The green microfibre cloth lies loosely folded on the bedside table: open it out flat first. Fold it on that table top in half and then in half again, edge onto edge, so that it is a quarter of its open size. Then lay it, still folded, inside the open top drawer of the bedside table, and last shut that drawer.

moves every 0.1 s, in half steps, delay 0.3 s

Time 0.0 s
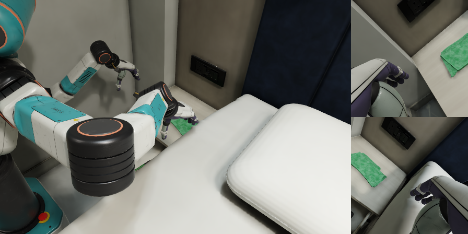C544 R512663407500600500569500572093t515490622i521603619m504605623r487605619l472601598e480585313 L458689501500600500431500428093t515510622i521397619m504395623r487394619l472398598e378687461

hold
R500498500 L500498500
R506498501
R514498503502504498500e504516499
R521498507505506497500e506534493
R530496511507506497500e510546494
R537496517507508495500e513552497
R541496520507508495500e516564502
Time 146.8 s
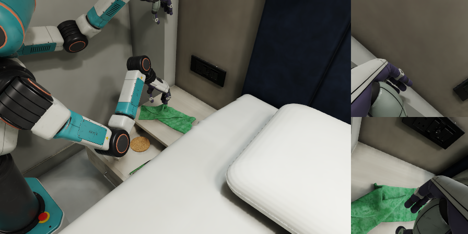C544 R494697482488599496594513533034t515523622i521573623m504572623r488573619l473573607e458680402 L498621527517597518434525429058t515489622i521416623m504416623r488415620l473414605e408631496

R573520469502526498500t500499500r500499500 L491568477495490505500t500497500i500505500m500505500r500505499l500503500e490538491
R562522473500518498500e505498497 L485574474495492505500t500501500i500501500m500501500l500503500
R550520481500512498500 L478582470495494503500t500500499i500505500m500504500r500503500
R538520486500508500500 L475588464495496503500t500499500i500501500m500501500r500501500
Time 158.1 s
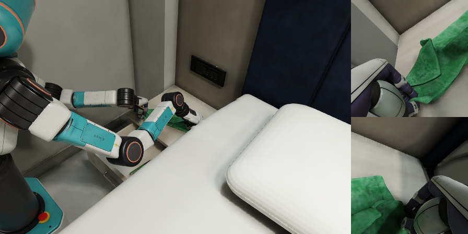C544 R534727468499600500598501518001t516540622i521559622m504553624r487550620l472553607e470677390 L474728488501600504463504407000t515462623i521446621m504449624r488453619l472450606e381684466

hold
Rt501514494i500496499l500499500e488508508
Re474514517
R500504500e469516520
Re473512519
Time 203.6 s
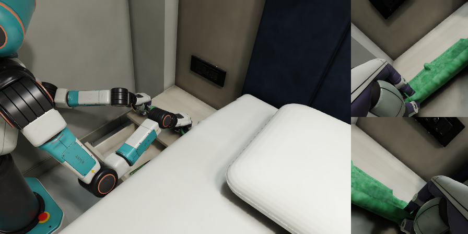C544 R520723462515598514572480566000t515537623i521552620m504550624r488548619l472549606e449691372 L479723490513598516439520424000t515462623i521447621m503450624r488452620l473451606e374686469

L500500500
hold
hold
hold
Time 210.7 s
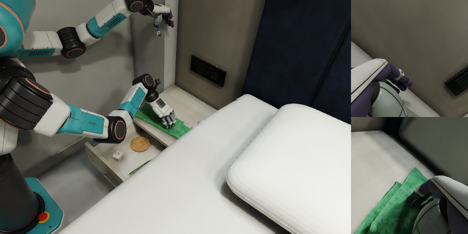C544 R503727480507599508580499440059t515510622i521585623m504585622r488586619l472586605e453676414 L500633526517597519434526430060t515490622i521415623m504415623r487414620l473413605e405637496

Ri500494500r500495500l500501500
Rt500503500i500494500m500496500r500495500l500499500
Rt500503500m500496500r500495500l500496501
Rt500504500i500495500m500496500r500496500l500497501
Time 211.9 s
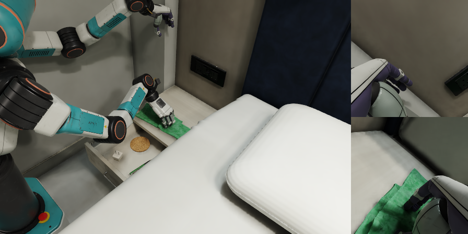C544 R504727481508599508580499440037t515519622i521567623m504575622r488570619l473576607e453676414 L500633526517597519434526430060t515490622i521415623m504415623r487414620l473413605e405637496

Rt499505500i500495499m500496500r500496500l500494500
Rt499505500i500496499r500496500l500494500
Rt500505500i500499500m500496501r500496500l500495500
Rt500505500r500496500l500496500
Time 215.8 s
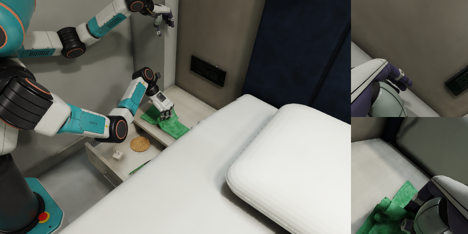C544 R504717481507599508580499440003t515538623i521556621m504556623r488550620l472552607e454675414 L500633526517597519434526430060t515490622i521415623m504415623r487414620l473413605e405637496

R514442518498490502500e525472516
R516442518498488502500
R516444518495486503500
R517448522495482503500
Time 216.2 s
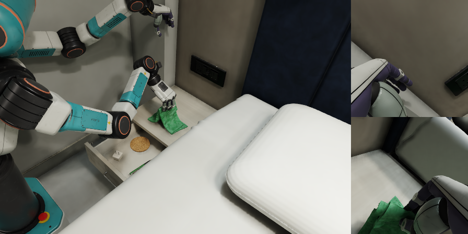C544 R506704483506600507583499444003t515538623i521556621m504556623r488550620l472552607e458671416 L500633526517597519434526430060t515490622i521415623m504415623r487414620l473413605e405637496

R519452525495476503500
R521458525493472503500
R521464525493470505500
R517474524495468503500
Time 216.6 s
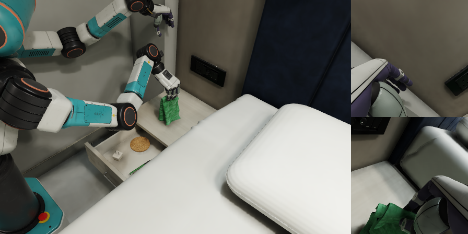C544 R510691488503600504589499455003t515538623i521556621m504556623r488550620l472552607e464663421 L500633526517597519434526430060t515490622i521415623m504415623r487414620l473413605e405637496

R514486522500466502500
R512494521500466500500
R512496521500464500500
R512498521502464500500
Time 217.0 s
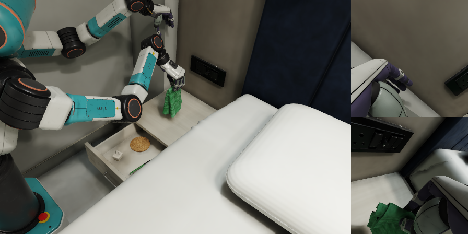C544 R514684494500600500597500478003t515538623i521556621m504556623r488550620l472552607e468658422 L500633526517597519434526430060t515490622i521415623m504415623r487414620l473413605e405637496

R510498521502464500500
R509498523500464498500
R512496521500464498500e519492488
R512498521502464500500
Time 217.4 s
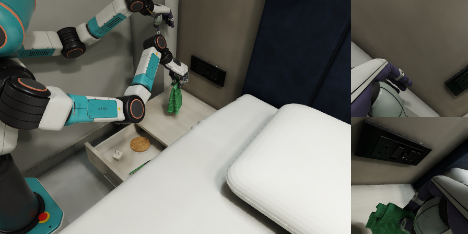C544 R517684498500600500600500501003t515538623i521556621m504556623r488550620l472552607e470658420 L500633526517597519434526430060t515490622i521415623m504415623r487414620l473413605e405637496

R510498521502464500500
R510498519500466500500
R508496518500468500500
R507496514502476500500
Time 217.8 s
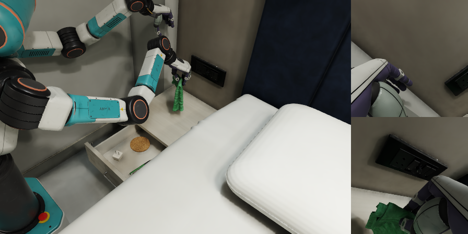C544 R519684503500600500596500529003t516538623i521556621m504556623r488550620l472552607e473657418 L500633526517597519434526430060t515490622i521415623m504415623r487414620l473413605e405637496

R504498509502484500500
hold
R500498500
hold
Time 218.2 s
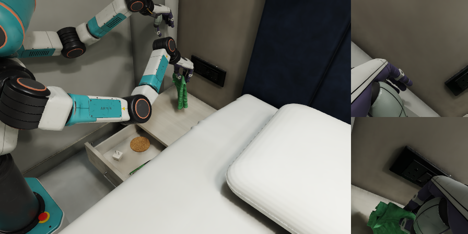C544 R521684507500600500586500551003t516538623i521556621m504556623r488550620l472552607e475655417 L500633526517597519434526430060t515490622i521415623m504415623r487414620l473413605e405637496

hold
hold
hold
hold
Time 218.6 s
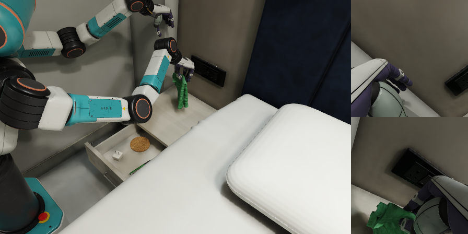C544 R521684508500600501585500553003t516538623i521556621m504556623r488550620l472552607e476655417 L500633526517597519434526430060t515490622i521415623m504415623r487414620l473413605e405637496

hold
hold
hold
hold
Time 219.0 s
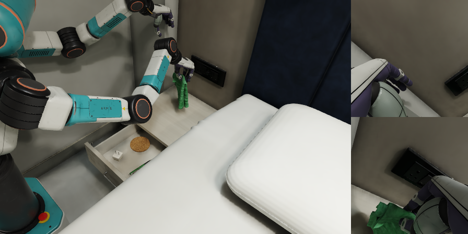C544 R521684508500600501585500553003t516538623i521556621m504556623r488550620l472552607e476655417 L500633526517597519434526430060t515490622i521415623m504415623r487414620l473413605e405637496

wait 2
Re490506506
Re477514513
Re469516518
Re469514520
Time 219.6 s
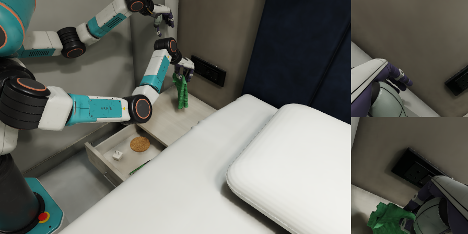C544 R521684507500600501585500553003t516538623i521556621m504556623r488550620l472552607e476655417 L500633526517597519434526430060t515490622i521415623m504415623r487414620l473413605e405637496

Re474512517
hold
hold
hold
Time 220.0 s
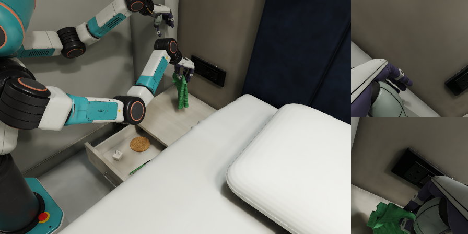C544 R521684508500600501585500553003t516538623i521556621m504556623r488550620l472552607e470658420 L500633526517597519434526430060t515490622i521415623m504415623r487414620l473413605e405637496

hold
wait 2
R500504500500496498500
R500512500501494496500
R502520500503492495500e506512483
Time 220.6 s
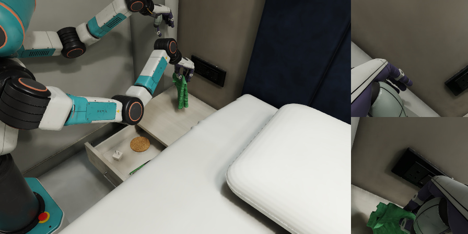C544 R521684508500600501585500553003t516538623i521556621m504556623r488550620l472552607e468659421 L500633526517597519434526430060t515490622i521415623m504415623r487414620l473413605e405637496

R500526502506488493500e515516471
R495530495509488490500e516524458
R487530485509492488500e512532447
R479528477511496486500e507536440
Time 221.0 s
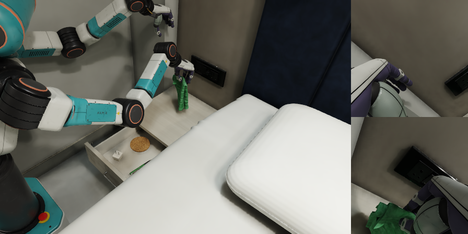C544 R522688508504600503581495559003t516538623i521556621m504556623r488550620l472552607e470661418 L500633526517597519434526430060t515490622i521415623m504415623r487414620l473413605e405638496

R470530471511498486500e496544438
R467530466511500486500
R465528465513500487500
R465530463514500485500
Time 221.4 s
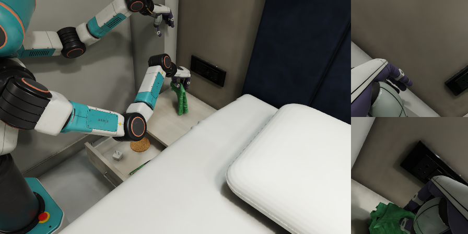C544 R518695503514598511577482561003t516538622i521556621m504556623r488550620l472552607e471669405 L500633526517597519434526430060t515490622i521415623m504415623r487414620l473413605e405637496

R463532463512500484500
R463532463512500484500
R463532463512500484500
R463534463512500484500
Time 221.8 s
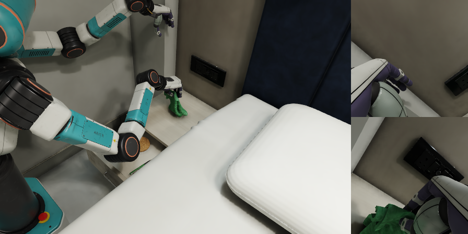C544 R511701497524595519575469559003t516538622i521556621m504556623r488550620l472552607e466678395 L500633526517597519434525430060t515490622i521415623m504415623r487414620l473413605e405637496

R465536463511502486500e465526447
R467538464511504486500e464524453
R467538466511504486500
R466538468509502486500
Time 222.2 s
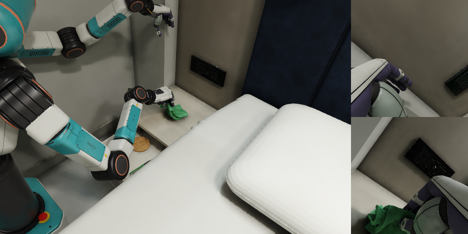C544 R503708489535590528570456555003t516538622i521556621m504556623r488550620l472552607e458686382 L500633526517597519434525430060t515490622i521415623m504415623r487414620l473413605e405637496

R468536468509504486500
R472534471509504488500
R475530474509504488500
R477526476507504489500
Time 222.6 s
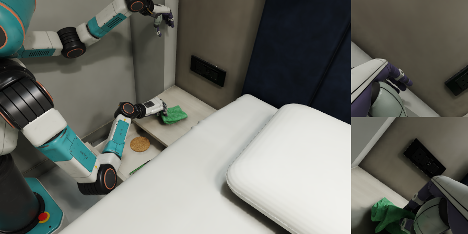C544 R496717481546582534566443549003t516538622i521556621m504556623r488550620l472552607e446692370 L500633526517597519434526430060t515490622i521415623m504415623r487414620l473413605e405637496

R478524479506504491500
R483516484506502493500
R490510490
R495504495500502498500
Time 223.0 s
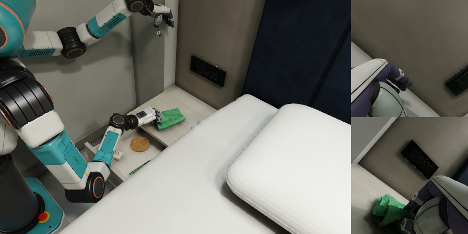C544 R491723476553577537563436544003t515539622i521556621m504556623r488550620l472552607e440693366 L500633526517597519434526430060t515490622i521415623m504415623r487414620l473413605e405637496

hold
hold
hold
hold
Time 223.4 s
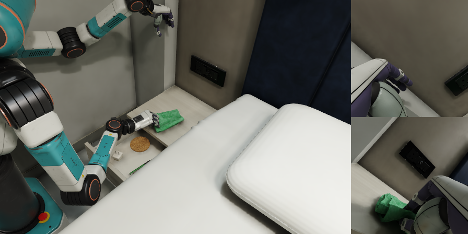C544 R489725474555574538561433542003t515539622i521556621m504556623r487550620l472552607e437694364 L500633526517597519434526430060t515490622i521415623m504415623r487414620l473413605e405637496

hold
Rt501507496i500497499m500502499r500505501l499505501
Rt500494499i500509501m500511500r499514501l499514502
Rt500483500i500511501m500515500r500520500l500522501
Rt500481500i500519501r500518500
Ri500513500m500510500r501510499
Rt500494500i500508500r500507499l501506499
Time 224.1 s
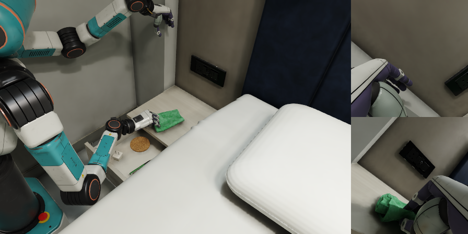C544 R489725474555574538562433542006t515538622i521558622m504559623r487555620l471557608e437694364 L500633526517597519434526430060t515490622i521415623m504415623r487414620l473413605e405638496

Rt499495501
Rt499495501
Rt499494501
hold
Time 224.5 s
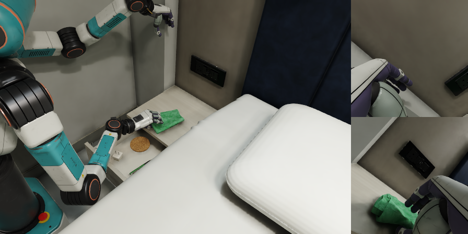C544 R489725474555574538562433542037t515523621i521575623m504574623r487573620l472575608e437694364 L500633526517597519434526430060t515490622i521415623m504415623r487414620l473413605e405638496

Rt499493501i500499500
R498498498
Rt499492501
R498496498
R497496497t499493501
R493494494
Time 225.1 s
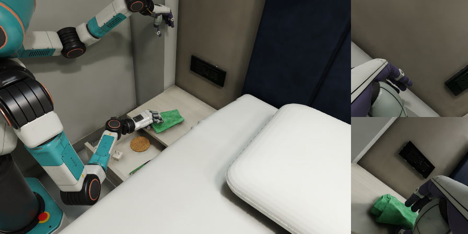C544 R489724474555574538562433542038t515522621i521575623m504575623r487575619l472577607e437694364 L500633526517597519434526430060t515490622i521415623m504415623r487414620l473413605e405638496

R488492491500500502500e503498488
R482490488
R479488485497500503500t500501500
R479484485497500505500t501504500
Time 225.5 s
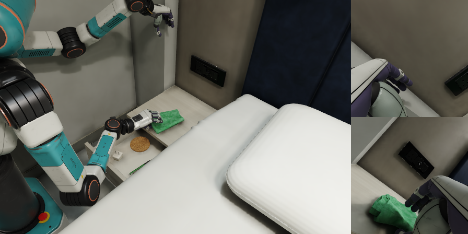C544 R488723473555575538562433542042t515517622i521575623m504575623r487575619l472577607e437694362 L500633526517597519434526430060t515490622i521415623m504415623r487414620l473413605e405638496

R488478489493504511500t501505500
R497474493490506516500
R507470497487508522500
R514466501486510526500
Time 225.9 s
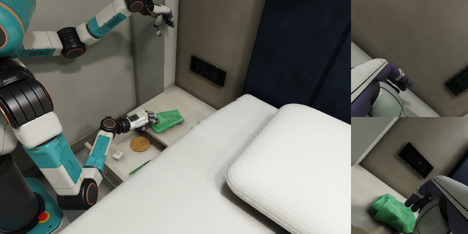C544 R484721470553577537564436543043t514516622i521575623m504575623r487575619l472577607e436694360 L500633526517597519434526430060t515490622i521415623m504415623r487414620l473413605e405637496

R516462504486512527500
R516464504484512527500e519498550
R516466504484510527500e536492549
R516468504486510526500e545486545
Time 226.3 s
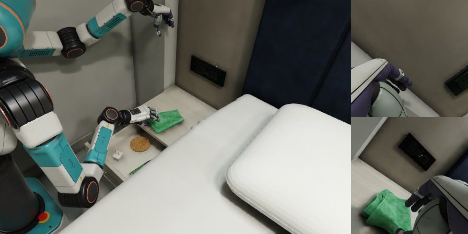C544 R485714469539589525577454543040t515520622i521575623m504575623r487575619l472577607e437694366 L500633526517597519434526430060t515490622i521415623m504415623r487414620l473413605e405637496

R512474501490508518500e535488535
R508484500493504513500
R504492501496502507500
hold
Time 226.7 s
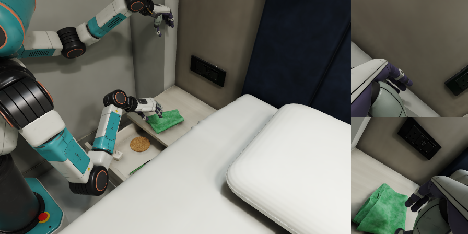C544 R488708470524596513587473541040t515520622i521575623m504575623r487575619l472577607e443692374 L500633526518597519434526430060t515490622i521415623m504415623r487414620l473413605e405637496

hold
hold
R498504500501500496500t500498500i500503500m500503500r500503500l500503499
R496510499504498493500t500494500i500507500m500506500r500507500l500506499
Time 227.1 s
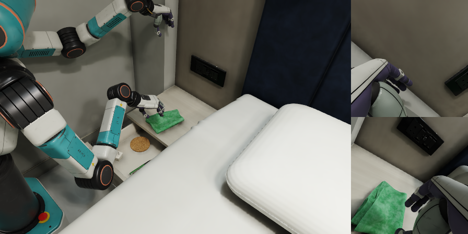C544 R488706470518598509589480540040t515520622i521575623m504575623r487575619l472577607e445691377 L500633526517597519434526430060t515490622i521415623m504415623r487414620l473413605e405637496

R494516499505496489500t500491500i500510500m500509500r500510500l500508498
R492520500507496487500t500489500i500511500m500511500r500511500l500508498
R492522500507494487500t500489500i500509500m500511500r500510500l500508498
R492524498507494487500i500506500m500507500l500507498
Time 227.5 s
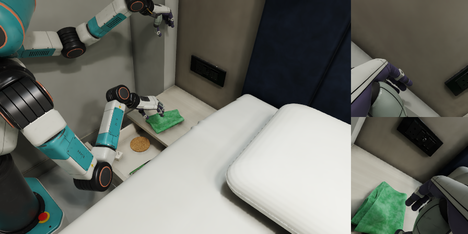C544 R488708470522597511588476541047t515517622i521579623m504579623r487580619l472581607e445692376 L500633526517597519434526430060t515490622i521415623m504415623r487414620l473413605e405637496

R492524500509496486500
R492524500509496486500i500502500
R492522500507494487500
R492522498507494487500
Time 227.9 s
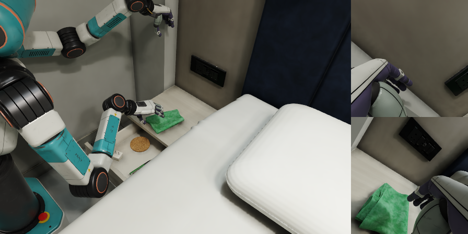C544 R487714470532593518583463542070t515505623i521590623m504591623r487591619l472591604e442693369 L500633526517597519434526430060t515490622i521415623m504415623r487414620l473413605e405637496

R494522499507494485500
R492526500507494487500
R492524500507496487500
R494524499507496487500
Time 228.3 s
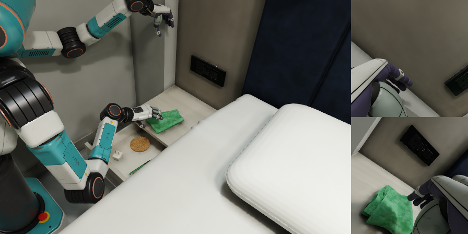C544 R485719470541588524576452544072t515504622i521591622m504591623r487591619l472591603e440693364 L500633526517597519434526430060t515490622i521415623m504415623r487414620l473413605e405637496

R496524499506496491500
R498524502503498495500e503500497
R498524502
R500524500
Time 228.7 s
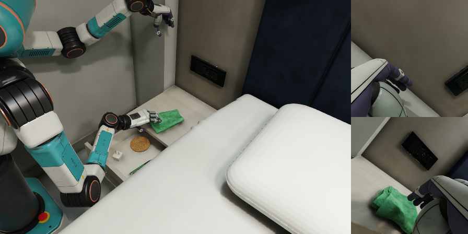C544 R484724470547583530571444544072t515504622i521591622m504591623r487591619l472591603e438694362 L500633526517597519434526430060t515490622i521415623m504415623r487414620l473413605e405637496

R500524500
R500522500
R500516500
R498510500
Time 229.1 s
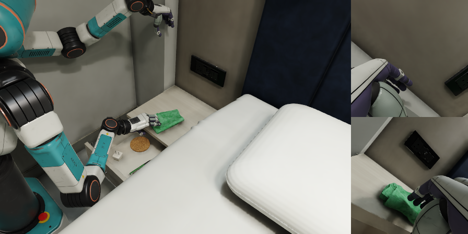C544 R484729471548582531570443544072t515504622i521591622m504591623r487591619l472591603e438694363 L500633526517597519434526430060t515490622i521415623m504415623r487414620l473413605e405638496

R494504492
R489502487
R485500484
R482500481
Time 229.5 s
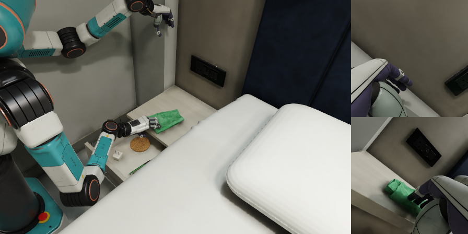C544 R484733470548582531570443543072t515504622i521591622m504591623r487591619l472591603e437694363 L500633526517597519434526430060t515490622i521415623m504415623r487414620l473413605e405638496

R482500480
R482500480
R482500481i499499500
R482498481
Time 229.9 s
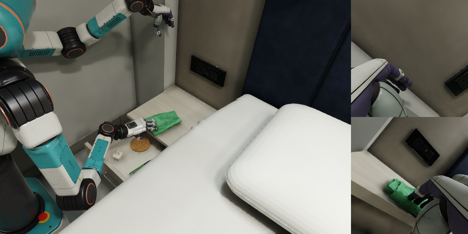C544 R480733467548582531570443543072t515504622i521592622m504592623r487591619l472591603e435694360 L500633526517597519434526430060t515490622i521415623m504415623r487414620l473413605e405638496

R485500484
R490500490e503496488
Rm500499499
Ri500499500
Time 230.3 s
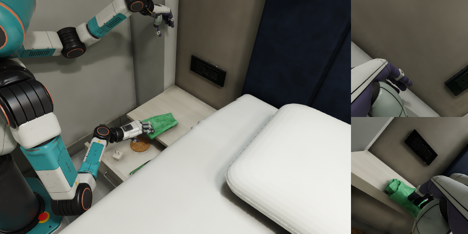C544 R476733462548582531570443544072t515504622i521591622m504592623r487591619l472591603e432694355 L500633526517597519434526430060t515490622i521415623m504415623r487414620l473413605e405638496

R500500500
Rm500499500
R500498500500498498500t500501499i500493501m500497500r500498500l500499501
R500492500503498497500t500505500i500490501m500494501r500494500l500496502
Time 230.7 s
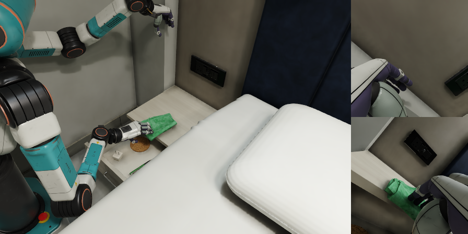C544 R476733462548582531570443544072t515504622i521591622m504591622r487591619l472591603e433693354 L500633526517597519434526430060t515490622i521415623m504415623r487414620l473413605e405637496

R500488500506500493500t500508500i500487501m500491501r500491500l500493502
R503484505509500488500t500510500i500488500m500490500r500489500l500491503
R508484510510500482500t500509500i500491500m500489500r500489500l500490502
R517490514513500480500t500507500i500499500m500495500r500495500l500492502
R521498517513500480500t500506500i500498500m500495500r500495500l500498501
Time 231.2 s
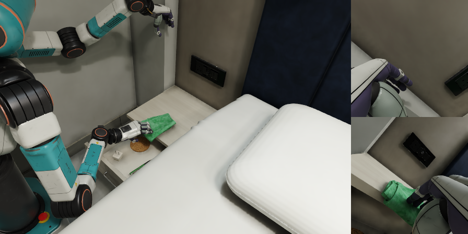C544 R476731462551580533568440543061t515508622i521582623m504586623r487586619l472588605e433693354 L500633526517597519434526430060t515490622i521415623m504415623r487414620l473413605e405637496

R519500515510500484500t500506500m500496500r500497500l500498500
R512498509507500489500t500498500i500494500m500498500r500494500l500496501
R505498505i500499500m500499500r500499500l500498500
R502498502502500498500t500499500m500499500l500499500
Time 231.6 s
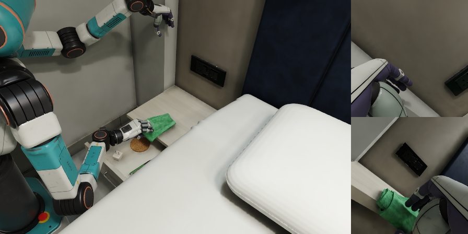C544 R479729465561569539558427537043t515518622i521575623m504577623r487577619l472578607e434693357 L500633526517597519434526430060t515490622i521415623m504415623r487414620l473413605e405637496

Ri500499500m499500500r500501500l501500500
Rt500507499i500494500m500499500r500496500l501496500
Rt500503500i501500500r501500500l501500500
Rt500503500r500501500
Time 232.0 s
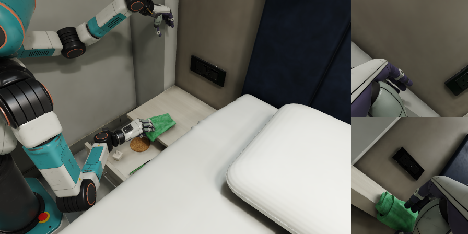C544 R481729466565564542554423534041t515517622i521573623m504574623r487574619l472576607e435694359 L500633526517597519434526430060t515490622i521415623m504415623r487414620l473413605e405637496

R500500498t500501500i500504500l500501500
R500502498l500501500
hold
hold
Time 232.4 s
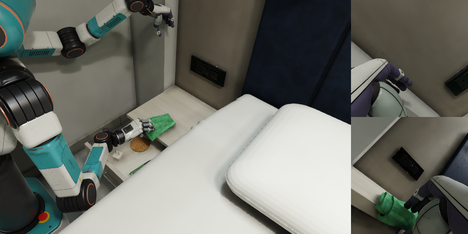C544 R481729466564564542554423534036t515521622i521571623m504573623r488573619l473575608e435694359 L500633526517597519434526430060t515490622i521415623m504415623r487414620l473413605e405637496

hold
R503500503t500498500i500503500m500503500r500502500l500502500
R505500503r500503500
R507500504t500498500
R507500504
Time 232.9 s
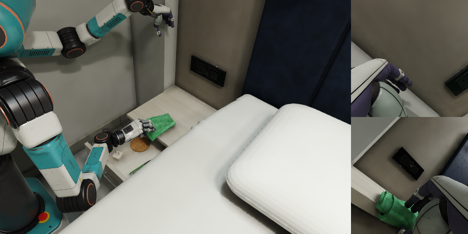C544 R481729466564564542554423534036t515522622i521573623m504573623r487574619l473576607e435693359 L500633526517597519434526430060t515490622i521415623m504415623r487414620l473413605e405637496

R505496503l500501500
R503492503
R504486501
R502482500
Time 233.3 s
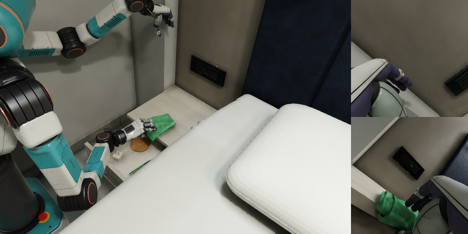C544 R483730467564564541554423534042t515519622i521576623m504576623r487577619l473578607e436693360 L500633526517597519434526430060t515490622i521415623m504415623r487414620l473413605e405637496

R500484500
R502486500
R502492500t501503499
R500496500
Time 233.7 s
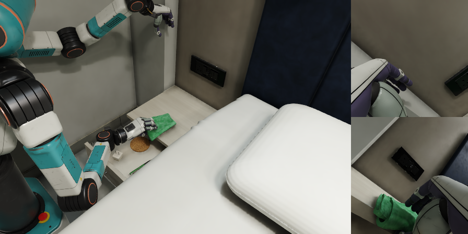C544 R483727467564564542554423534044t515517622i521576623m504576623r487577619l473578607e436693359 L500633526517597519434526430060t515490622i521415623m504415623r487414620l473413605e405637496

hold
Rt501503500
Rt500501500
Rt500499501i500497500
R500500500t500502500i500493500m500496500r500496500l500497501
